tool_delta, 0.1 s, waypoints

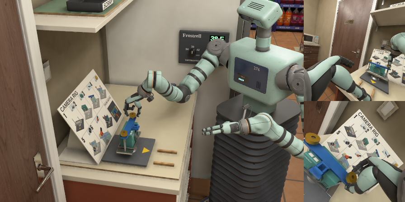R -94 787 1326, 0 100 1, -98 0 19, 20, tips 11 17 104, 15 63 105, 6 36 61. L 236 769 1174, -73 45 52, 65 25 71, 81, tips 13 10 103, 18 -89 104, 3 -89 105. Base. Camera 952, 0 48 88, 100 1 0

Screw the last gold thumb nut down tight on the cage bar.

R500500500500500500486t488511500i511489500m500500500 L500500500500500500500 B500500500
